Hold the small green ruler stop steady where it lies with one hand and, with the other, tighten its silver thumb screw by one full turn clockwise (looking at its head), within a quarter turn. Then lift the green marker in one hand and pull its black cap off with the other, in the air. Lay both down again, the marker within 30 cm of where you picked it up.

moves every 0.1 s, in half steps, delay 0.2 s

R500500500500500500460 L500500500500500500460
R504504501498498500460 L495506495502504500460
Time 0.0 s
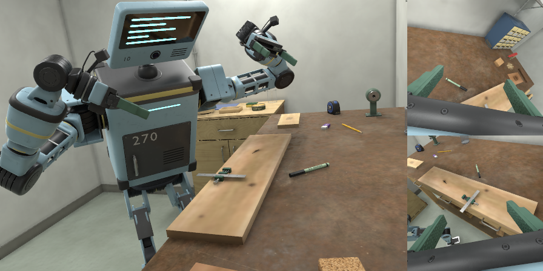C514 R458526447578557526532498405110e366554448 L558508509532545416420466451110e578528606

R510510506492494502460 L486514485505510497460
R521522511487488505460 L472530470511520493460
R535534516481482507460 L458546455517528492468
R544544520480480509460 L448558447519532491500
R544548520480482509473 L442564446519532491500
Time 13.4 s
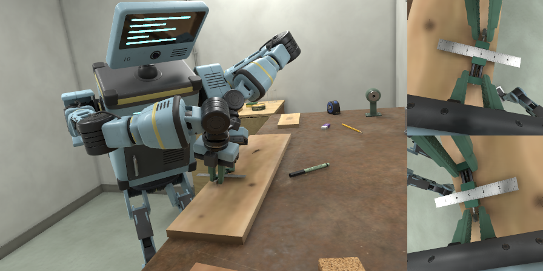C514 R496584464498594534589517458015e420537453 L503584480479587455409500542024e569501546

R500500500483500465500
R500500500485500464500
R500500500485500464500
R500502498483500465500
R500502498484502467500
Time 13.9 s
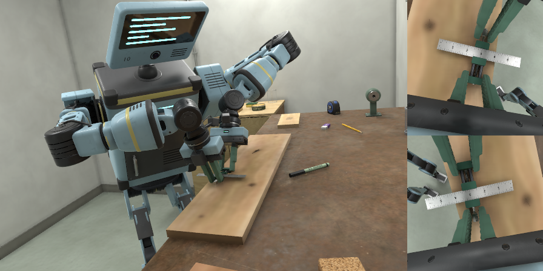C514 R496583464530593520589480459015e402540447 L503584480479587455409500542024e569501546

R500500498491502480500
R501502498499500496485
R501504498508500515500
R502502500513500530500
R502502500517500535500
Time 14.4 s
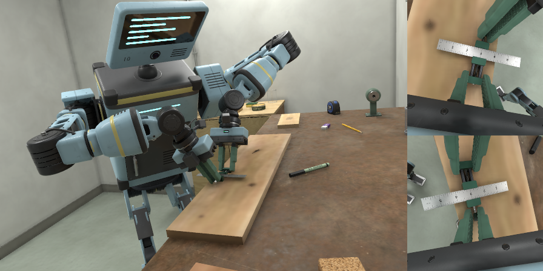C514 R496583464541590515585468460009e396542446 L503584480479587454409500542025e569501546

R502502500517500537500
R502502500517500537500
R502502500517498535500
R502502500517500535500
R502502500517500535500
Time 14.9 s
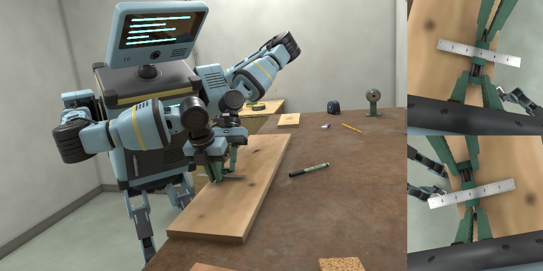C514 R496583464509595530590505458009e414538450 L503584480479587454409500542024e569501546

R502502500517500535500
R502502500514500532500
R502502501509500519500
R502502501501500504510
R500502500492500485506
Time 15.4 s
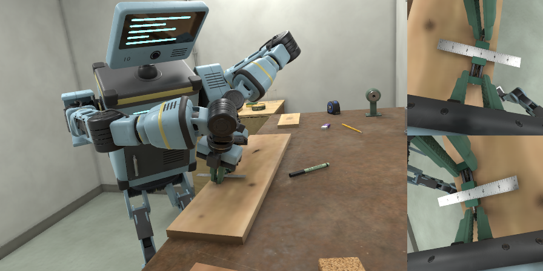C514 R496583463482589542584536460009e431537459 L503584480479587455409500542024e569501546

R500502500487500470500
R500502500485500464500
R500498500483500465500
R500500500483500465500
R500500500483500465500e430502476
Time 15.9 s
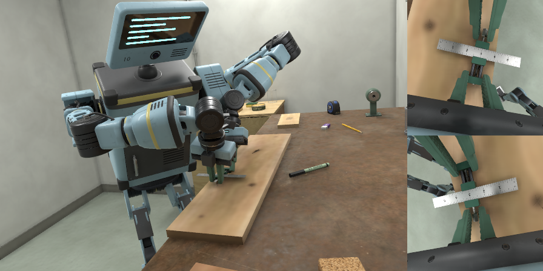C514 R496583464504595532590510458015e416537451 L503584480479587455409500542024e569501546

R500500498483500465500
R500500498483500465500
R500502500485500464500
R500500500486500466500
R500500498491500480500
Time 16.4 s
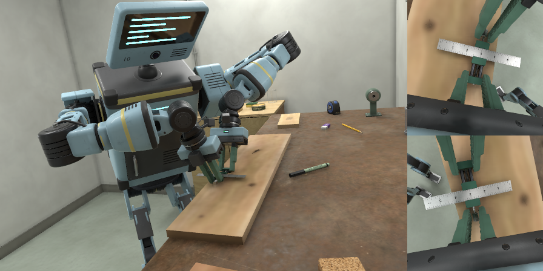C514 R496583464536592517587473459015e399540446 L503584480479587455409500542024e569501546

R501502498499500496485
R501504498506500515500
R502504500513500530500
R502500500517500535500
R502500500517500535500
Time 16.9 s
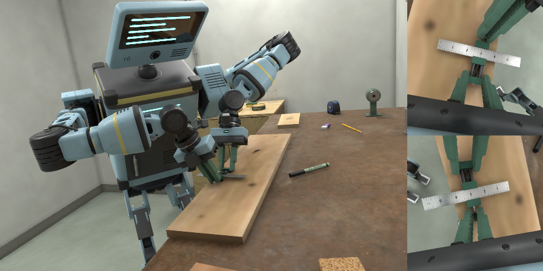C514 R496583464532593519588478459009e399540446 L503584480479587454409500542024e569501546

R502500500517500535500
R502500500517500535500
R502500500517500535500
R502502500517500535500
R502502500517500535500
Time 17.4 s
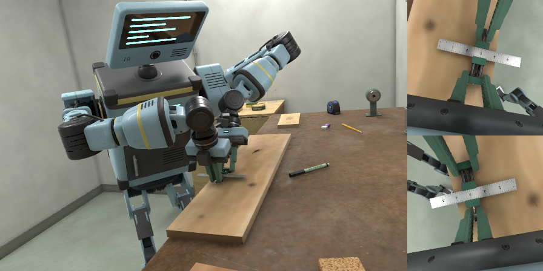C514 R496583464503594533590512458009e417537451 L503584480479587454409500542024e569501546

R502502500514500532500
R502500501507500519500
R500500502501500506500
hold
hold
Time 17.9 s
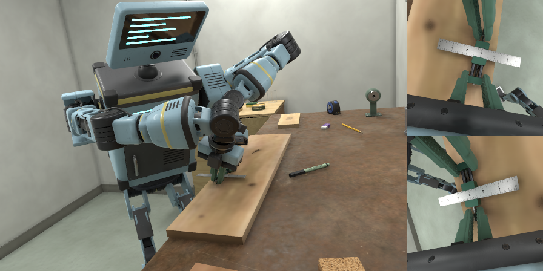C514 R496583463482589542584536460009e431536459 L503584480479587454409500542024e569501546

R502500500502500500510 L500502500500500502519
R502498500502500500513 L500496500
R501480498500500500500 L500478502
R503464495 L503460505
R503460495 L510454508
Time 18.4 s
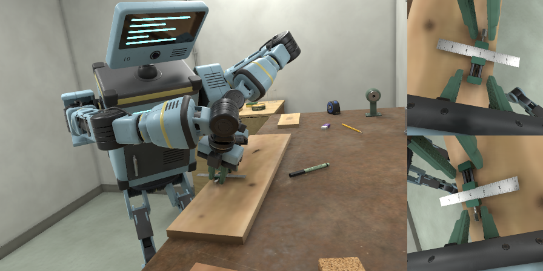C514 R496580463482589543584536461022e431535459 L503580480478587455409499542043e569500548

R503464497500502498500 L522454507500504500500
R510456498499510494500 L548454505502510500500
R516446500497518488512 L574454501502518500490
R520442506498524484500 L588464499500526500500
R523442509498530482500 L592476498500530500500
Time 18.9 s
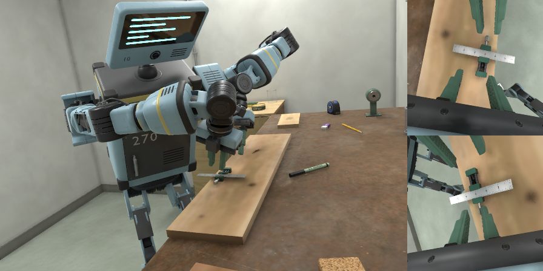C514 R499569463489590543583532454030e430529459 L513569482476587457412499548042e573498563

R525442510498530482500 L593486494500530500500e524552541
R526444514498528482500 L595490492500530500500e519546526
R527446518498530482500 L597496493500530500500e512534514
R530448522498530482500 L599502491500530498500e507522502
R532450523500530482500 L598506489500530498500e505522488
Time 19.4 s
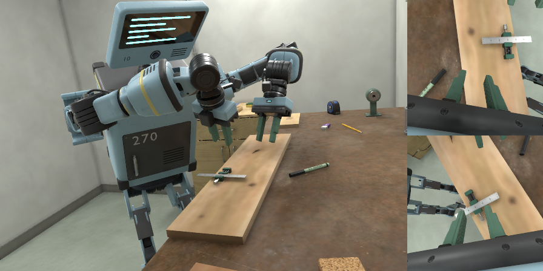C514 R506552467519590539569516430034e421522454 L543564480463587466431499572033e579511574

R535452526500530482500 L596510489500530498500
R540464529498528482500 L592520490500530498500
R542474529496528483500 L586524490500530500500
R537494524498528482500 L569530489500530500500
R528510516498526484500 L549536490498526499500
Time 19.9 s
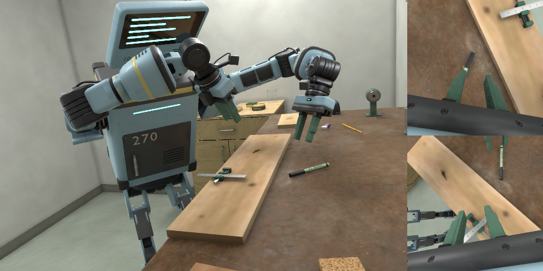C514 R517542475544585528549503413034e418517454 L568569477455587478454499589033e580515567

R516516508500518490500 L525532492498516499500
R509512504499508494500e493498498 L507522496500508498500
L500510500
R500502500 L500504500
hold
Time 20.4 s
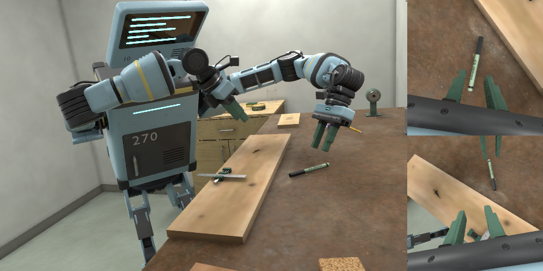C514 R520544477553582522539499408034e416517453 L572575476453587483465500594033e579518560

hold
L500510500
L498524499
L494540499
L491548498
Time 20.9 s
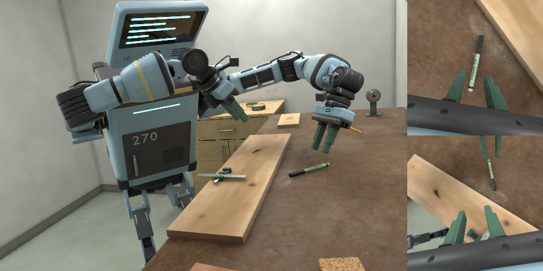C514 R520545477553582522539499408034e416518453 L572578476454587482464500593033e580519560

L491542496
L489534497
L491522498
L495512497
L498506499
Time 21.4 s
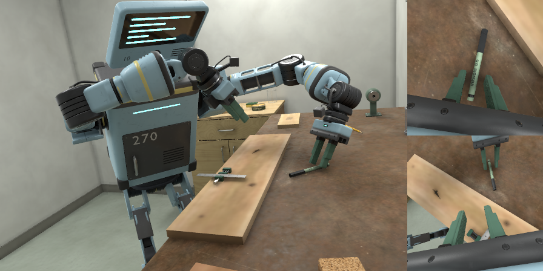C514 R520545477553582522539499408034e416518453 L570588475454587482464500593033e580522558

hold
hold
L500500500500500500466
hold
hold
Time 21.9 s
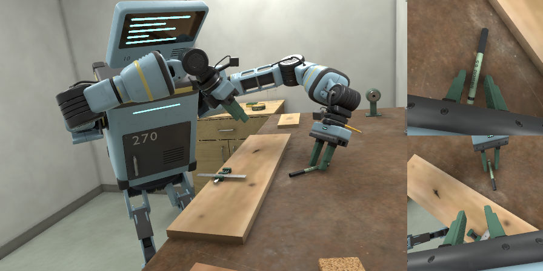C514 R520545477553582522539499408034e416518453 L569588475454587482464500593027e580522558

hold
L500498500
L500486500
L499472502
L496450507e501486514
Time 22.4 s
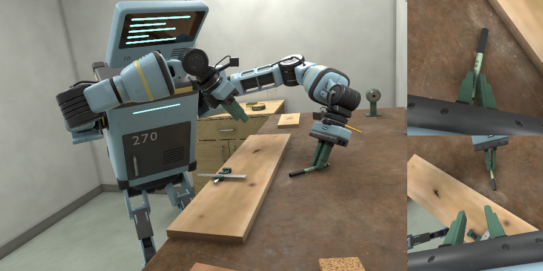C514 R520545477553582522539499408034e416518453 L569586475454587482464500593010e580521558

L491428513e501480522
L482420521500498502500e502480534
L476420528e502478541
L469426534500498500500
L459432537
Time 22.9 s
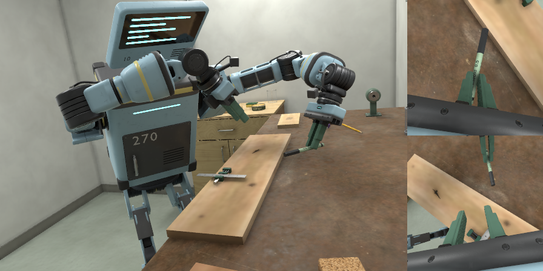C514 R520545477553582522539499408034e416518453 L566569479453587482463500593010e580516566

L449442537500498502500
L444450532500498502500
L443468520
L448484506500498500500
L462496497
